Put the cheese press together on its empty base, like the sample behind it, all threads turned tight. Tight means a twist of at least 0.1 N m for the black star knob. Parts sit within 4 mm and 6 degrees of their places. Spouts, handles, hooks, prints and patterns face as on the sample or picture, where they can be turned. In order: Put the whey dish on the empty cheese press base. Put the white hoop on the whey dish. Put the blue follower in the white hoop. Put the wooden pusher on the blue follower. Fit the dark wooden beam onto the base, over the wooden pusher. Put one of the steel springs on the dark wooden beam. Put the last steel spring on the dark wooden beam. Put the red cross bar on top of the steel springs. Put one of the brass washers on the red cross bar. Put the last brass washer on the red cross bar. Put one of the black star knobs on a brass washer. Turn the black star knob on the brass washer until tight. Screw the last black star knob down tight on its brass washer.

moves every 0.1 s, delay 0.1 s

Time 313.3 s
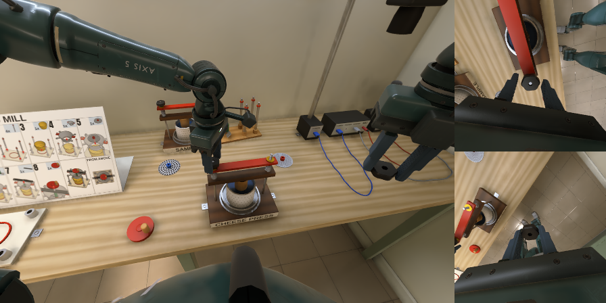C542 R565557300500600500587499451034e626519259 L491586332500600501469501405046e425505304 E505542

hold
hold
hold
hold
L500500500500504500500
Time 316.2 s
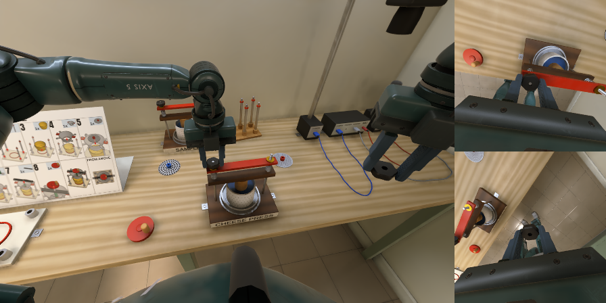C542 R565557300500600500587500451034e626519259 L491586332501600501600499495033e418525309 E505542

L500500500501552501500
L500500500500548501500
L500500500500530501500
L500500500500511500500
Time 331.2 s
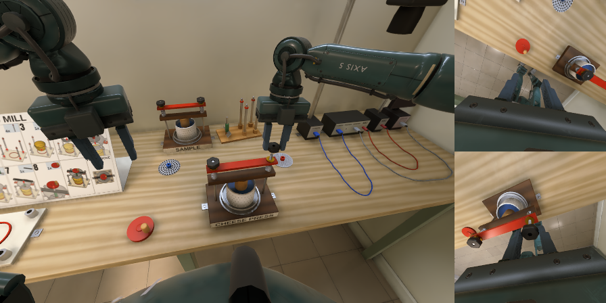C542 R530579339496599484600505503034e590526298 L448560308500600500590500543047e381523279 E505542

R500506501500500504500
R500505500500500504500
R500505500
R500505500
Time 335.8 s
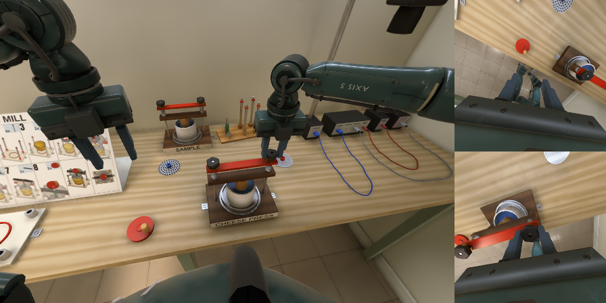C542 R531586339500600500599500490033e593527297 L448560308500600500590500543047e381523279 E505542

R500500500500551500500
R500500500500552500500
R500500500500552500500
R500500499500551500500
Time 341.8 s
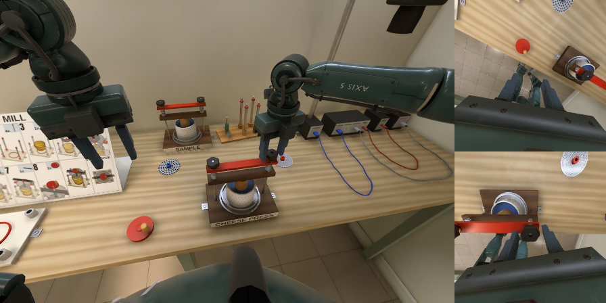C542 R530586339500600499592501540047e593528297 L448560308500600500590500543047e381523279 E505542

R500500500500500500484
hold
hold
R500500500
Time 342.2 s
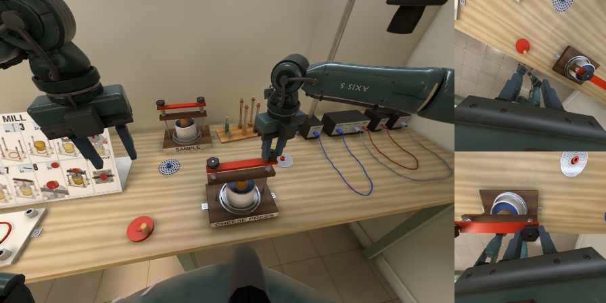C542 R531586339500600499591500540033e593528297 L448560308500600500590500543047e381523279 E505542

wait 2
R500500500500512500500
R500500500500533500500
R500500500500547500500
R500500500500551499500e499492499
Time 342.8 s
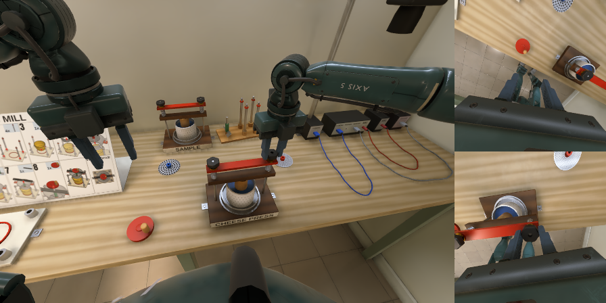C542 R531586339500600499600500509033e593528297 L448560308500600500590500543047e381523279 E505542

R500500500500552499500
R500500500500552500500
R500500500499551500500
R501500500499552499500
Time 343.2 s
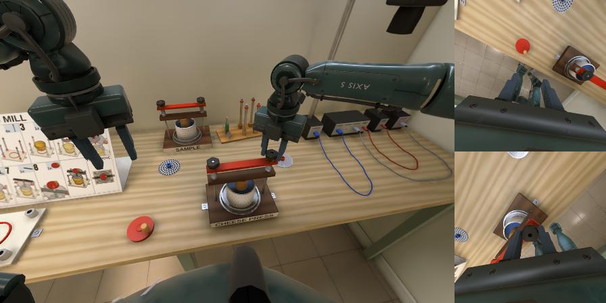C542 R530586339500600499577500436033e593526297 L448560308500600500590500543047e381523279 E505542

R501500500500552499500
R501500500500552499500e498492499
R501500500499552500500
R501500500499552499500
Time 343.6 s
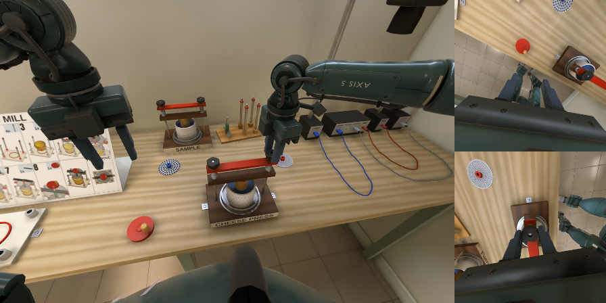C542 R531586339500600499509499400033e592523296 L448560308500600500590500543047e381523279 E505542

R501500499499552499500
R501500499499552499500
R501501499499551499500e498492499
R501501499499551499500
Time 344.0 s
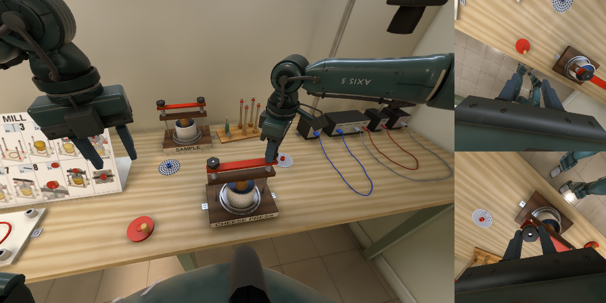C542 R531586339500600499435499424033e591521296 L448560308500600500590500543047e381523279 E505542

R500501499499552500500
R500501499499552499500
R500501499499552499500
R500501499499552500500e497491498
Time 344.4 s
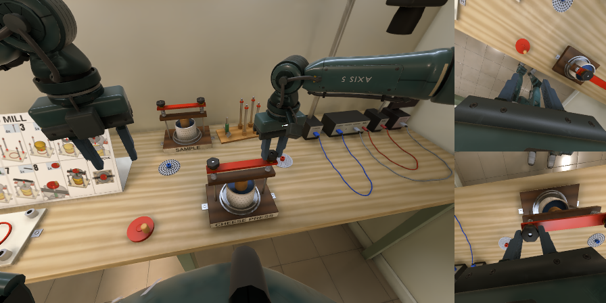C542 R530587339500600499400500492033e590518296 L448561308500600500590500543047e380523279 E505542

R500501499499552499500
R500501499499551499500
R500501499499551499500
R500501499499552499500
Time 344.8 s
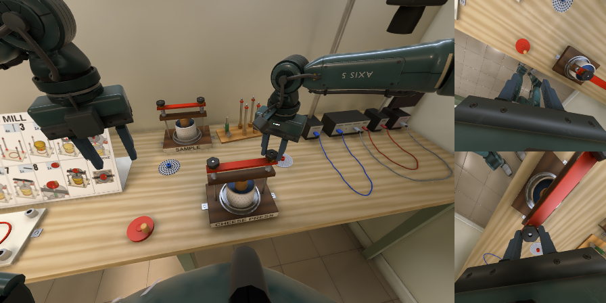C542 R531586339499600499424500565033e589514295 L448560308500600500590500543047e381523279 E505542

R500501499499552499500
R500501499499552499500
R500501499499540499500e495490498
R500501499499519500500
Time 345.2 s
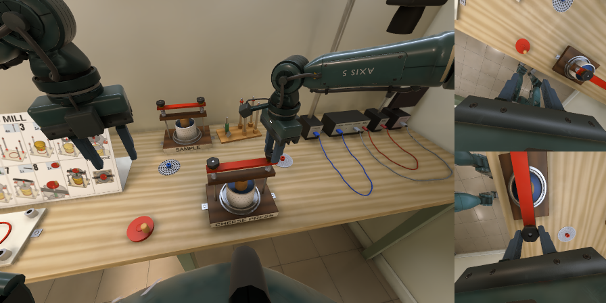C542 R531586339499600500490500600033e587510294 L448560308500600500590500543047e381523279 E505542

hold
hold
R500500500500500500500
hold
hold
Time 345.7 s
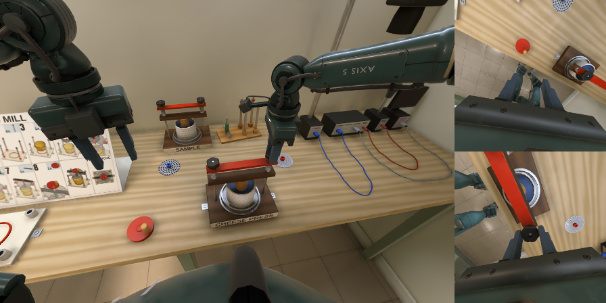C542 R531587339499600500500500600033e587510294 L448561308500600500590500543047e381523279 E505542

hold
R500500500499499500515
R500501499499499499500
hold
R500500500500497499500
R500499500500478499500
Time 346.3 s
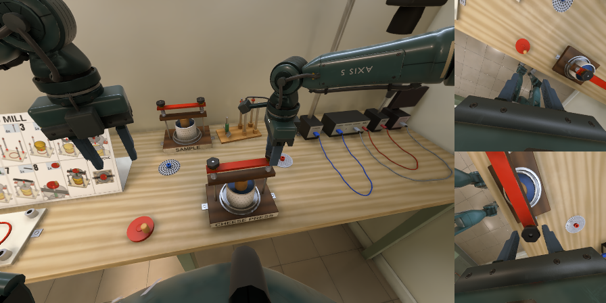C542 R531587339500600499499501600048e587510294 L448561308500600500590500543047e381523279 E505542

R500500500500459500500
R500500501500450501500
R500500501500448500500
R500500500501448500500
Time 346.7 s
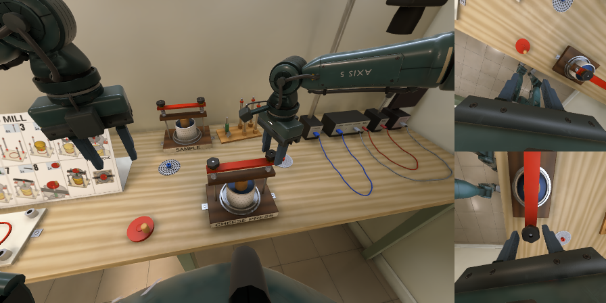C542 R530587339501600499441501581048e588514295 L448561308500600500590500543047e380523279 E505542

R500500500500448500500e502505501
R500500500500449500500
R499500500500449500500
R500500500500448500500
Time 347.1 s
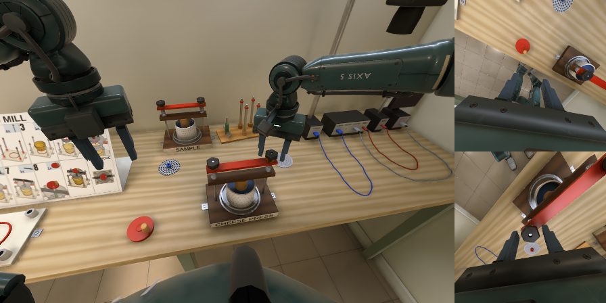C542 R530587339501600500401501516048e590517296 L448561308500600500590500543047e381523279 E505542

R500500500500448500500
R500500500500449500500
R500500500500448501500e503505500
R500500500500448501500
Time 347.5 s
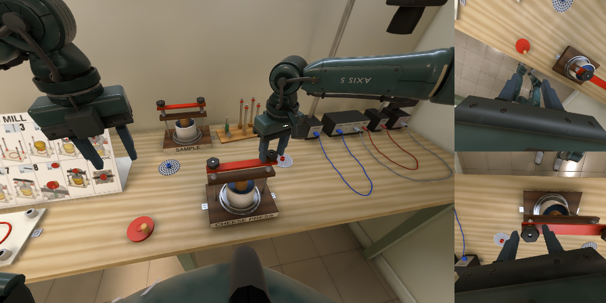C542 R530587339501600500419501441048e591520296 L448561308500600500590500543047e381523279 E505542

R500500500500448500500
R500500500500449500500
R499500500500449500500
R500500501501448500500e501502500
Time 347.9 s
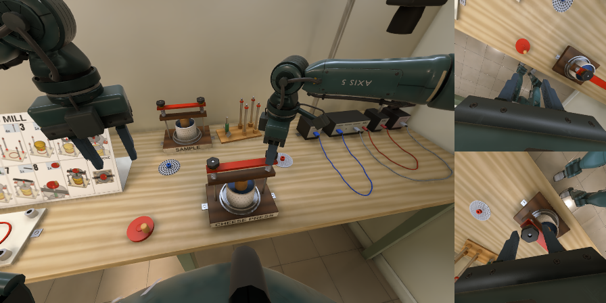C542 R530587339500600500484500401048e592523296 L448560308500600500590500543047e381523279 E505542

R500500500500448500500
R500500500500448500500
R500501500500448500500
R500500500500449500500
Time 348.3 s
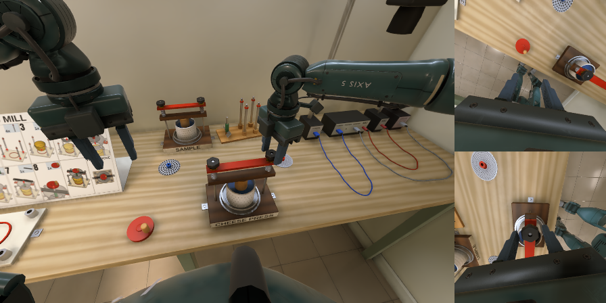C542 R530587339499600500559500420048e593525297 L448560308500600500590500543047e381523279 E505542

R500500500500449500500
R500500500500448500500e501503500
R500500500500448500500
R500500500500449500500
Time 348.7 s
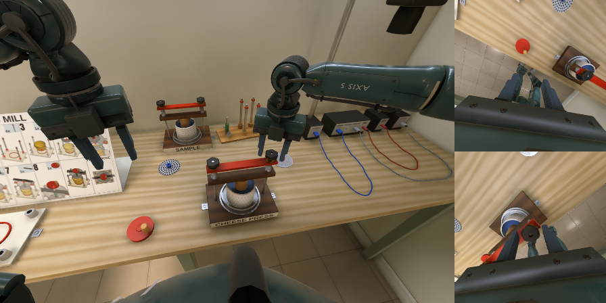C542 R530587339499600499599500485048e593527297 L448560308500600500590500543047e381523279 E505542

R500500500500452500500
R500500500500470500500
hold
R500500500
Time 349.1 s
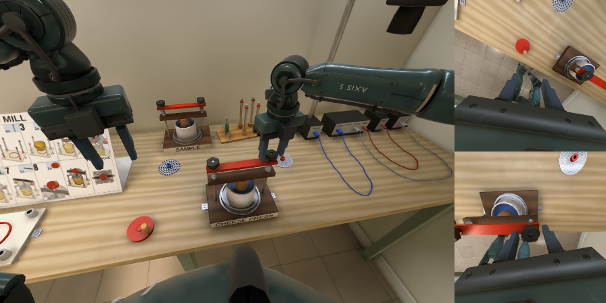C542 R530587339500600499592501540048e593529297 L448560308500600500590500543047e381523279 E505542

R500500500500500500500
hold
R500500500500500500483
hold
hold
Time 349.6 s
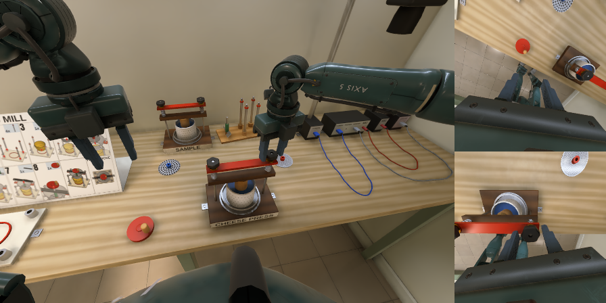C542 R530587339500600499592501540037e593529297 L448560308500600500590500543047e381523279 E505542

hold
hold
R500499499
R500499499500504500500
R500499499500522500500
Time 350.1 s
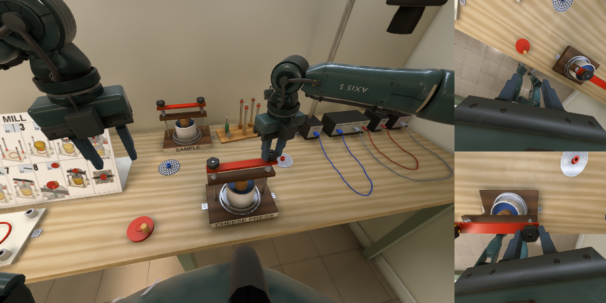C542 R531587339500600499593501538033e593529297 L448561308500600500590500543047e381523279 E505542

R500499499500541500500e500494499
R500499499500550499500
R500499499499552499500
R500499499499552500500
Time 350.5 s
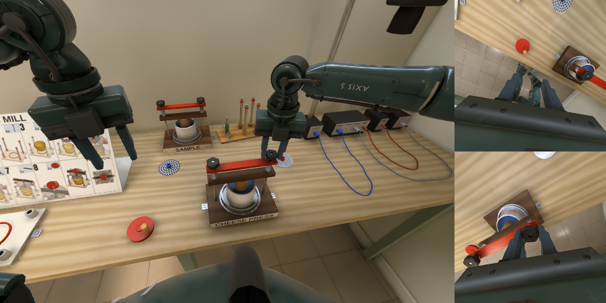C542 R531587339500600499595500470033e593527297 L448561308500600500590500543047e381523279 E505542

R500499499499552499500e499493499
R500499499499552499500
R500500499499552499500
R500500499499551499500
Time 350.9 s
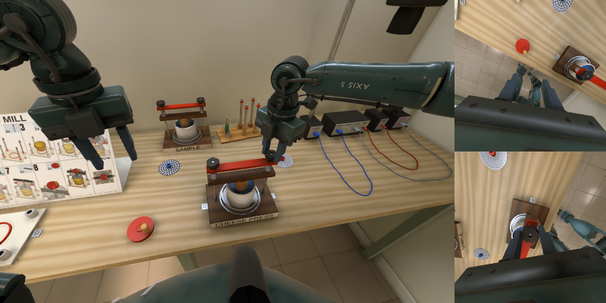C542 R531587339500600499546499411033e592525297 L448561308500600500590500543047e380523279 E505542

R500500499499551499500e498492499
R500500499499552500500
R500500499499552500500
R500500499498552499500
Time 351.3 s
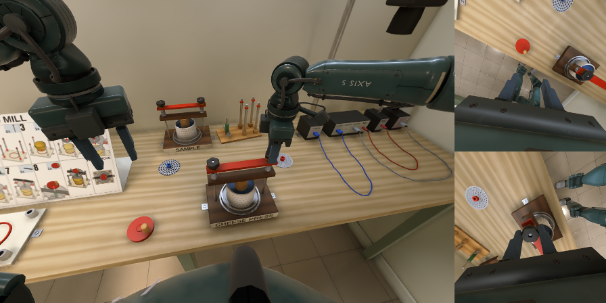C542 R531587339499600500470499405033e592522296 L448561308500600500590500543047e381523279 E505542

R500500499498552499500
R500500499499552500500e497492499
R500500499499552500500
R500500499499552500500
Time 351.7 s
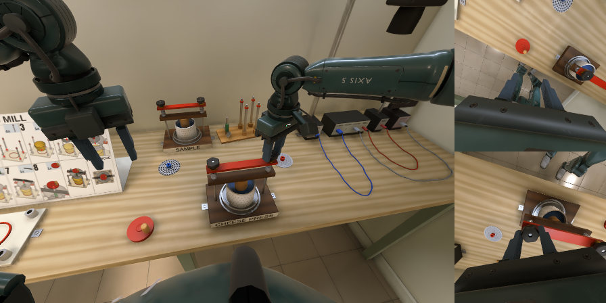C542 R531587339500600499411499454033e591519296 L448561308500600500590500543047e381523279 E505542

R500500499499551500500
R500500499499551500500
R500500499499552500500e496491499
R500500499499552499500
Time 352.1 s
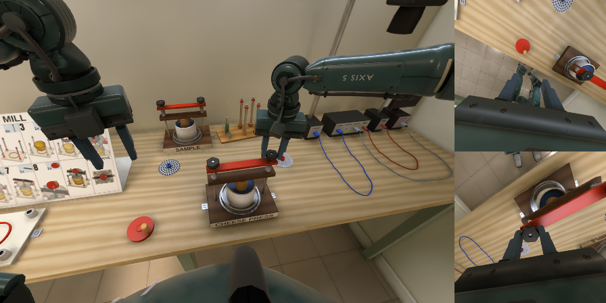C542 R530587339499600499405499531033e590516295 L448561308500600500590500543047e381523279 E505542

R500500499499552499500
R500500499499552500500
R500500499499551500500
R500500499498552499500e493489498
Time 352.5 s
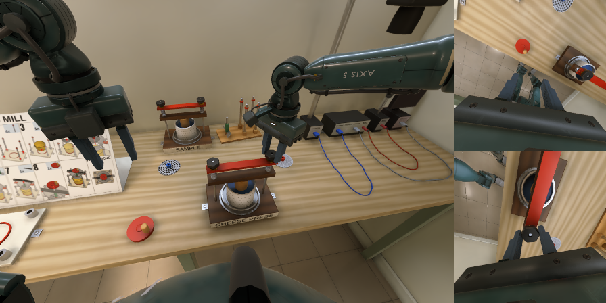C542 R530587339499600500454500589033e589512294 L448561308500600500590500543047e381523279 E505542

R500500499498548499500
R500500499499530499500
hold
hold
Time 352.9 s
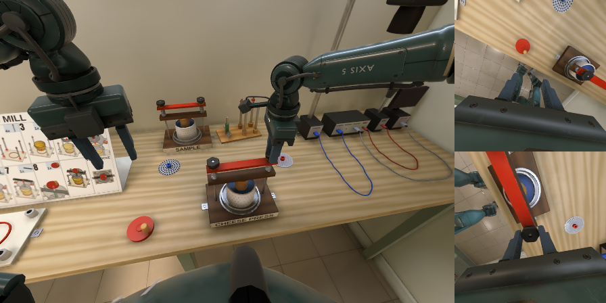C542 R530587339500600500499500600033e587509294 L448560308500600500590500543047e381523279 E505542

hold
R500500499499500500514
hold
hold
R501500500500496499500
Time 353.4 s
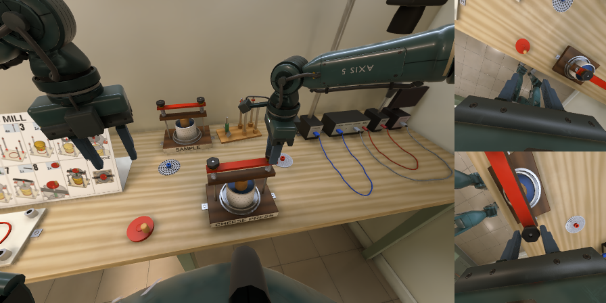C542 R530587339500600499500501600047e587509294 L448560308500600500590500543047e381523279 E505542

R500500500500477499500
R500500500500458500500
R501500501500450500500
R500500501500449500500
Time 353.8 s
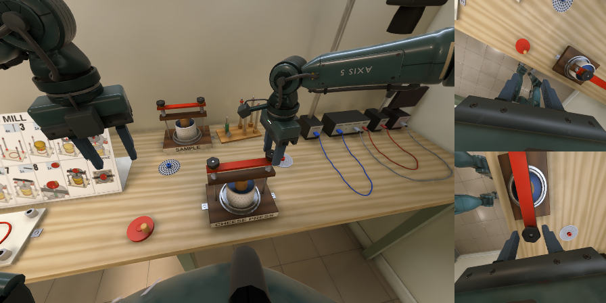C542 R531587339501600499458501591047e588512295 L448560308500600500590500543047e381523279 E505542

R500500500500449500500
R500500500500448500500e504506501
R500500500500448501500
R500500500500448501500
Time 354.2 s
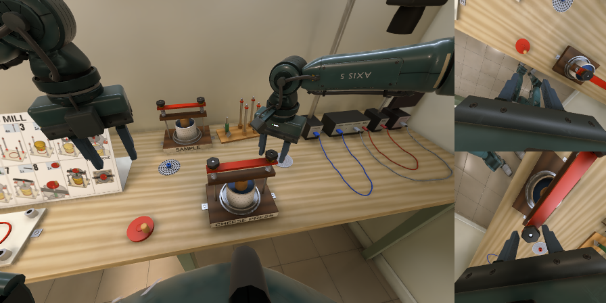C542 R531587339501600499406501535047e589516295 L448561308500600500590500543047e381523279 E505542

R500500500501448500500
R500500501501448500500
R500500500500449500500e502504500
R500500500500449500500
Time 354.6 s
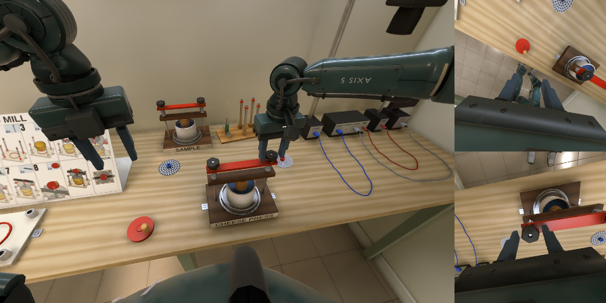C542 R531587339501600500409501458047e591519296 L448561308500600500590500543047e380523279 E505542

R500500500500448500500
R500500500500448500500
R500500500500449500500
R499500500500449500500e502504500
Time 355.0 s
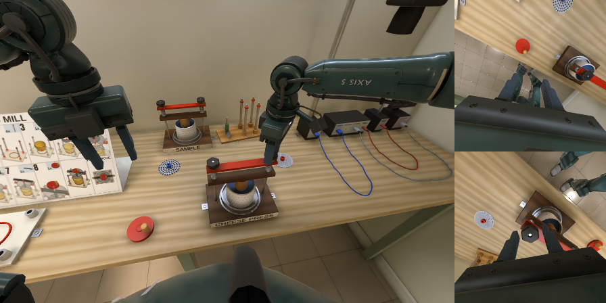C542 R531587339501600500466501406047e592522296 L448561308500600500590500543047e380523279 E505542

R500500500500448500500
R500500500500448500500
R500500500500449500500
R500500500500448500500
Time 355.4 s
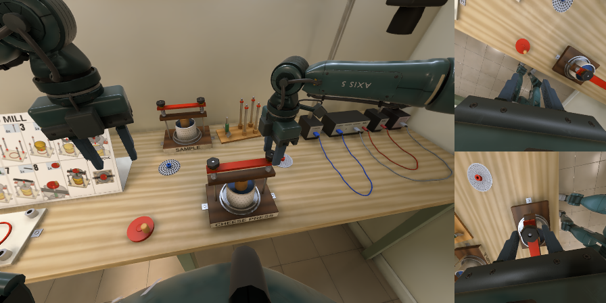C542 R531587339500600500542500409047e593525296 L448561308500600500590500543047e381523279 E505542

R500500500500448500500e501502500
R500500500500449500500
R500500500500448500500
R500501500500448500500
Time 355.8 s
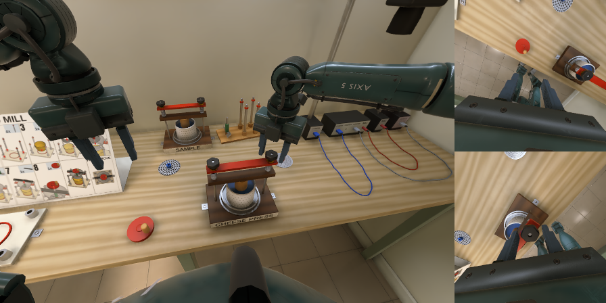C542 R531587339500600500594500466047e593527297 L448561308500600500590500543047e381523279 E505542

R500500501500449500500
R500500500500452500500
R500500500500470500500
hold
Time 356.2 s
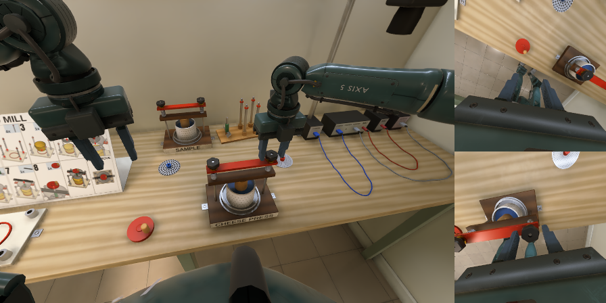C542 R531587339500600499593501536047e593529297 L448561308500600500590500543047e380523279 E505542

R500500500500499500500
hold
R500500500500500500484
hold
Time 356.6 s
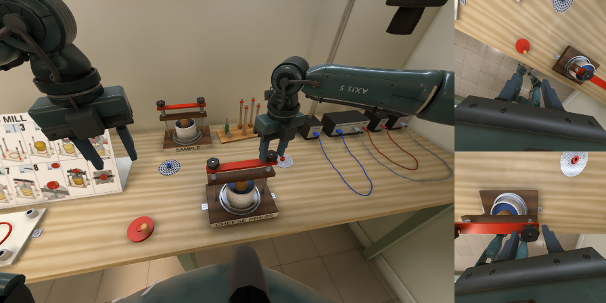C542 R531587339500600499592501540046e593529297 L448561308500600500590500543047e381523279 E505542

R500499500
hold
hold
R500499500500500500497
R500499500500504500500e500495499
